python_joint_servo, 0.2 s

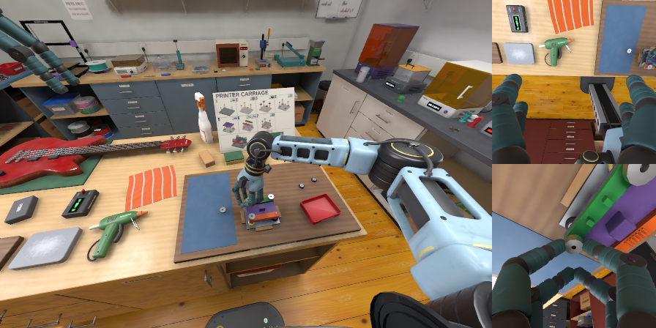R joints 84 35 -94 97 -81 76 25, 439 -64 953, -17 23 -96, -83 -56 1, 15, tips 18 -15 130, 19 15 131, -19 6 127, -19 -6 127. L joints 154 30 -139 60 -42 110 -75, 476 304 1351, 0 0 -100, 0 -100 0, 112, tips 19 66 131, 19 -66 131, -19 -66 131, -19 66 131. Torso joints 747. Base. Head -10 45. Camera 134 -13 1449, 69 -12 -71, -17 -98 0
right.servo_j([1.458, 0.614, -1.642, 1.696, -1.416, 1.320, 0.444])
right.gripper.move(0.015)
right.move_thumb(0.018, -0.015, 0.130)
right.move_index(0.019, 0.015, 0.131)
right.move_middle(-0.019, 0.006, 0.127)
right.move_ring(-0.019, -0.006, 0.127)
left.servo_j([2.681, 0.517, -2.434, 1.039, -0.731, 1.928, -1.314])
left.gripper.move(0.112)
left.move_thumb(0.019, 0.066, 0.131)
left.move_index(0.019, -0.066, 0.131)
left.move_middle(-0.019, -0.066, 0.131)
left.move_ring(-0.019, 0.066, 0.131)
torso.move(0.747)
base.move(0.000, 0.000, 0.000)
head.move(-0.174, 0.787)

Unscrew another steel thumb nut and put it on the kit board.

right.servo_j([1.460, 0.507, -1.638, 1.571, -1.380, 1.505, -0.207])
right.gripper.move(0.000)
right.move_thumb(0.018, -0.003, 0.125)
right.move_index(0.019, -0.006, 0.121)
right.move_middle(-0.019, -0.004, 0.122)
right.move_ring(-0.019, 0.003, 0.123)
